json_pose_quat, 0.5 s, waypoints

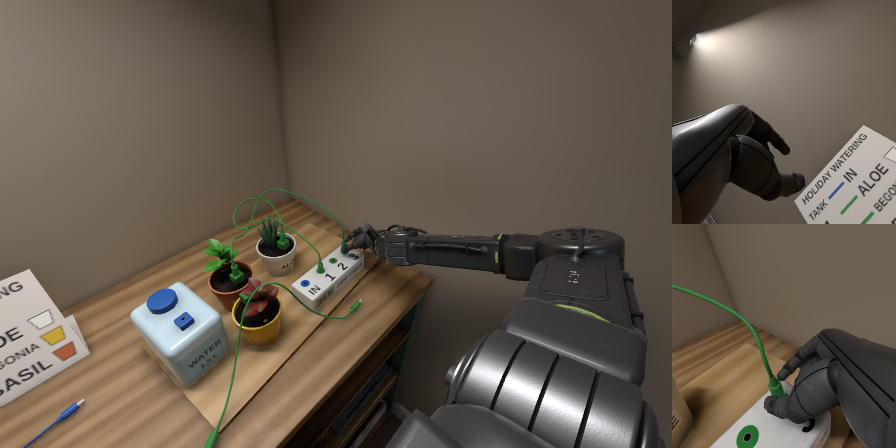R 516 -521 91, 67 37 -64, 47 -88 -1, 11, tips 13 23 105, 13 56 105, 6 37 61, -8 33 55, -18 33 49. L 532 210 251, 85 -4 -53, -52 20 -83, 14, tips 13 -21 105, 13 -58 105, 6 -37 62, -8 -33 55, -18 -34 49. Base. Head -46 37. Camera 113 -64 623, 55 -57 -61, -72 -70 0
{"right": {"position": [0.516, -0.521, 0.091], "rotation": [0.106, -0.880, -0.219, -0.409], "gripper": 0.011, "thumb": [0.013, 0.023, 0.105], "index": [0.013, 0.056, 0.105], "middle": [0.006, 0.037, 0.061], "ring": [-0.008, 0.033, 0.055], "little": [-0.018, 0.033, 0.049]}, "left": {"position": [0.532, 0.210, 0.251], "rotation": [0.364, -0.547, 0.684, -0.319], "gripper": 0.014, "thumb": [0.013, -0.021, 0.105], "index": [0.013, -0.058, 0.105], "middle": [0.006, -0.037, 0.062], "ring": [-0.008, -0.033, 0.055], "little": [-0.018, -0.034, 0.049]}, "base": [0.000, 0.000, 0.000], "head": [-0.802, 0.652]}

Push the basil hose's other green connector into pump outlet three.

{"right": {"position": [0.520, -0.520, 0.089], "gripper": 0.009, "thumb": [0.013, 0.026, 0.105], "index": [0.013, 0.054, 0.105], "ring": [-0.008, 0.033, 0.054], "little": [-0.017, 0.033, 0.049]}, "left": {"position": [0.532, 0.211, 0.251], "rotation": [0.365, -0.544, 0.684, -0.321], "gripper": 0.015, "index": [0.013, -0.059, 0.106], "middle": [0.006, -0.037, 0.061]}, "base": [0.001, -0.001, 0.000]}
